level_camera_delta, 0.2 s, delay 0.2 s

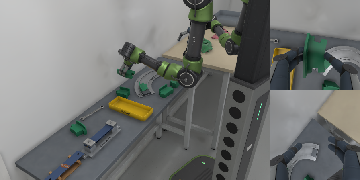R 346 677 1807, -48 80 36, 87 40 29, 70, tips 0 -44 146, 12 43 146, -12 43 146. L -71 703 1384, -28 89 36, 55 -16 82, 47, tips 0 32 145, 12 -32 147, -12 -32 147. Base. Camera 880, -1 52 86, 100 3 0

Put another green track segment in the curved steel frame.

R500500500500500500501t500500500i500500500m500500500 L554543575488573509485t500476492i500521495m500520495 B500500500
